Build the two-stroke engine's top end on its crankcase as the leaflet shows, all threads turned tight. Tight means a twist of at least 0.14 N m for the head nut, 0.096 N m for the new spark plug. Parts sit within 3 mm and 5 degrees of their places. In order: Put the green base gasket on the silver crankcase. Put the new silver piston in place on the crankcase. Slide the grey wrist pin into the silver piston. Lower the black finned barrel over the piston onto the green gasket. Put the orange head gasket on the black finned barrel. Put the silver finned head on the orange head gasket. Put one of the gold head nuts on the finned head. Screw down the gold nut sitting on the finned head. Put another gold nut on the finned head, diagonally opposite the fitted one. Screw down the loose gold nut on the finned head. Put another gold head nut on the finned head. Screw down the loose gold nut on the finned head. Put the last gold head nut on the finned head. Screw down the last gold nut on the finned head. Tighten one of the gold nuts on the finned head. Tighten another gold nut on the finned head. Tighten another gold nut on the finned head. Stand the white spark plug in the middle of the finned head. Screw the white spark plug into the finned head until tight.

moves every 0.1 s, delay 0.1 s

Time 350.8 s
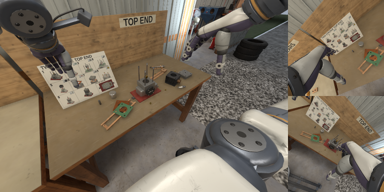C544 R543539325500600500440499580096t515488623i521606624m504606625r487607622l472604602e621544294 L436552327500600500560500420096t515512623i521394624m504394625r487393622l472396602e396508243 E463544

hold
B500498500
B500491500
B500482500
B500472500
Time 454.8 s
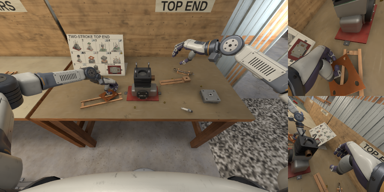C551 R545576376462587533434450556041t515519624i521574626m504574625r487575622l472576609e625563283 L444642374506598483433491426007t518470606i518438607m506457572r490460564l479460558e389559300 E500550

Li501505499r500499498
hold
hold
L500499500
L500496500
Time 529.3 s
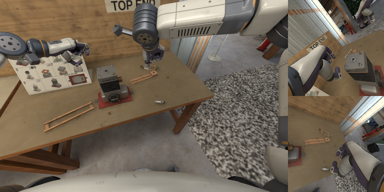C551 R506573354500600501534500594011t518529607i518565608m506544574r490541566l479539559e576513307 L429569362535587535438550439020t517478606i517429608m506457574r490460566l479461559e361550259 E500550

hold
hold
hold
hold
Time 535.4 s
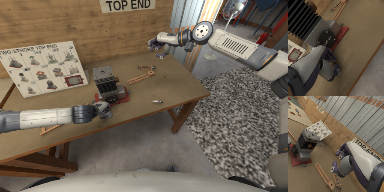C551 R512569375455587521422450537011t518529607i518565608m506544574r490541566l479539559e610550300 L442643329500600502491502400002t518466606i518442608m506457567r490460560l479461554e368566272 E500550

L499496500m500499498r500499498l500499499
L500488500e498490500
L500478500e497487498
L500470500r500499499l500499499
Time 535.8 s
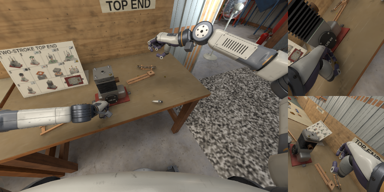C551 R512569375455587521422450537011t518529607i518565608m506544574r490541566l479539559e610550300 L442640329500600502491502400002t518467606i518443608m506456565r490459558l478459553e368565272 E500550

L500464499
L500464500
L500473500
L500485500
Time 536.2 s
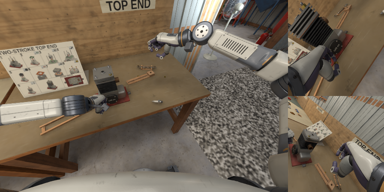C551 R512569375455587521422450537011t518529607i518565608m506544574r490541566l479539559e610550300 L442626329500600502491502400002t518467606i518443608m506456565r490458557l478459552e366559270 E500550

L500494501
hold
hold
hold
hold
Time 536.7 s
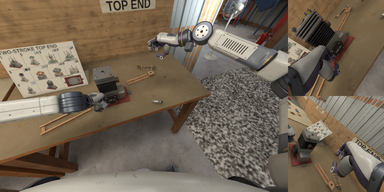C551 R512569375455587521422450537011t518529607i518565608m506544574r490541566l479539559e610550300 L442624329500600502491502400002t518467606i518443608m506456565r490458557l478459552e366558269 E500550

R500498500 L500498500
R500491500e500492500 L500492500e500490500
R500483500e500482500 L500483500e500480500
R500476500e501475500 L500476500e500474500
R500473499e500474500 L500473499e500474500
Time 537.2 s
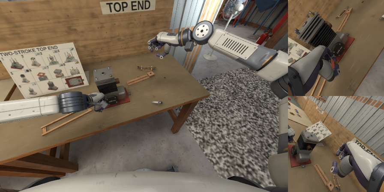C551 R512569375455587521422450537011t518529607i518565608m506544574r490541566l479539559e610549300 L442624329500600502491502400002t518467606i518443608m506456565r490458557l478459552e366556269 E500550

R500471500e500474500 L500472499e499474499
R500475500e500476500 L500475500e500476499
R500482500e501479499 L500481500e501479501
R500491500e501487499 L500490500e501488501
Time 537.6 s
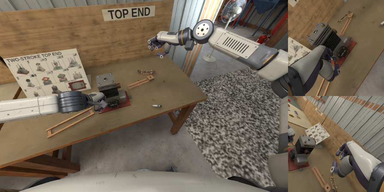C551 R512568375455587521422450537011t518529607i518565608m506544574r490541566l479539559e610549300 L442623329500600502491502400002t518467606i518443608m506456565r490458557l478459552e366556269 E500550

Le501495501
hold
hold
hold
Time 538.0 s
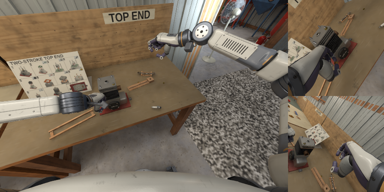C551 R512569375455587521422450537011t518529607i518565608m506544574r490541566l479539559e610550300 L442624329500600502491502400002t518467606i518443608m506456565r490458557l478459552e366557269 E500550

hold
L501498500500498500500t499498499r499499500
L501495500500494500500
L501490500500489500500
L502486500500483500500
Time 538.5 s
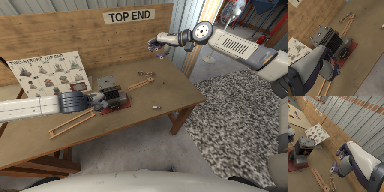C551 R512569375455587521422450537011t518529607i518565608m506544574r490541566l479539559e610550300 L442623329500600502494502400002t517466606i518443608m506456565r490458557l478458552e366557270 E500550

L503481500500477500500
L504477500500471500500
L504474500500468500500e522493535
L504473501500466501500e525490538
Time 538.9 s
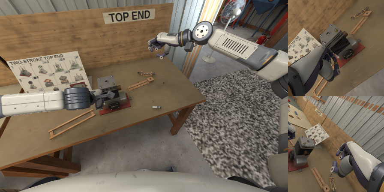C551 R512569375455587521422450537011t518529607i518565608m506544574r490541566l479539559e610550300 L444614329500600502531502405002t517466606i518442608m506456565r490458557l478458552e373556282 E500550

L503474503500465501500e528489537
Re500500499 L502477506499465500500e529481533
L499481512499466500500e527470527
L496485519499465501500e528465524
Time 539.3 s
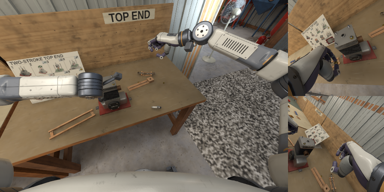C551 R512569375455587521422450537011t518529607i518565608m506544574r490541566l479539559e610549300 L444604331499600501572501430002t517466606i518442608m506456565r490458557l478458552e384548295 E500550

L495488525500465501500e527465520
L494491528500466500500e529468517
L493492529500466500500e529468514
L493492529500466500500e532468513
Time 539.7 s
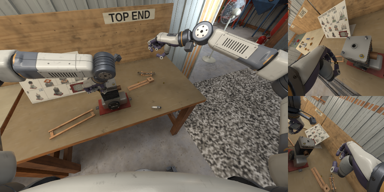C551 R512569375455587521422450537011t518529607i518565608m506544574r490541566l479539559e610550300 L442600339498600500594502466002t517466606i518442608m506456565r490458557l478458552e392538301 E500550

L493492528500466500500e533472512
L493491528500465500500e533476511
L492493527500466500500e532484511
L492495525500466500500e529493511
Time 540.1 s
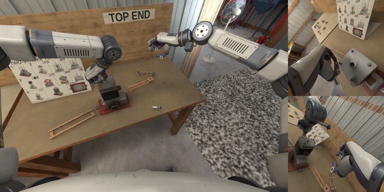C551 R512569375455587521422450537011t518529607i518565608m506544574r490541566l479539559e610550300 L439597352498600499598502522002t517466606i518442608m506456565r490458557l478458552e408525307 E500550

L491498522500466500500e523505512
L491499521500467501500
L491500519500469501500
L492501517501471500500
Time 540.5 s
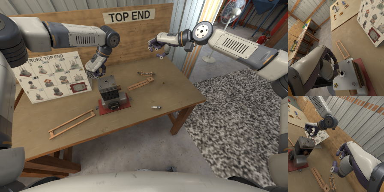C551 R512569375455587521422450537011t518529607i518565608m506544574r490541566l479539559e610550300 L436596360498600498580502560002t517466606i518442608m506456565r490458557l478458552e415527311 E500550

L493503513501477500500
L495506509501484500500
L497511505500491500500e508508504
L499514502e506505503
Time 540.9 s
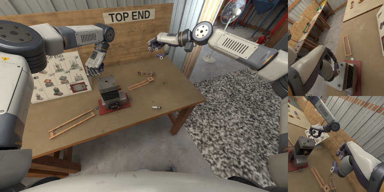C551 R512569375455587521422450537011t518529607i518565608m506544574r490541566l479539559e610550300 L433597366499600498556502583002t517466606i518442608m506456565r490458557l478458552e420534314 E500550

L500510500
L500504500
hold
hold
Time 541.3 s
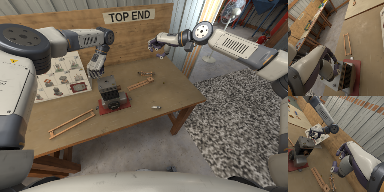C551 R512569375455587521422450537011t518529607i518565608m506544574r490541566l479539559e610550300 L433601367499600498553502585002t517466606i518442608m506456565r490458557l478458552e422535315 E500550

hold
L500501500
L499503501
L498504501
L498504501
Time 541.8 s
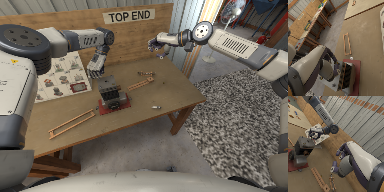C551 R512569375455587521422450537011t518529607i518565608m506544574r490541566l479539559e610550300 L433602367499600498553502585002t517466606i518442608m506456565r490458557l478458552e422536315 E500550

hold
L500501500
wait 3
L500501500
L500503500
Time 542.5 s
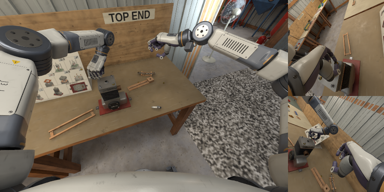C551 R512569375455587521422450537011t518529607i518565608m506544574r490541566l479539559e610550300 L433602367499600498553502585002t517466606i518442608m506456565r490458557l478458552e422536315 E500550

L500504500
L500503500
L500503500
hold
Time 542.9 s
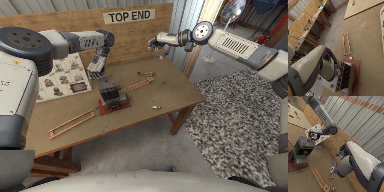C551 R512569375455587521422450537011t518529607i518565608m506544574r490541566l479539559e610550300 L433604367499600498553502585002t517466606i518442608m506456565r490458557l478458552e422537315 E500550

hold
hold
hold
hold
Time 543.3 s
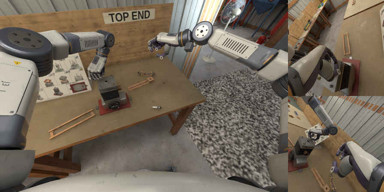C551 R512569375455587521422450537011t518529607i518565608m506544574r490541566l479539559e610550300 L433604367499600498553502585002t517466606i518442608m506456565r490458557l478458552e422537315 E500550

hold
L500502500
L500503500
Lt500499500i500501500
Lt500501500i500499500
Lt500504502i500497500
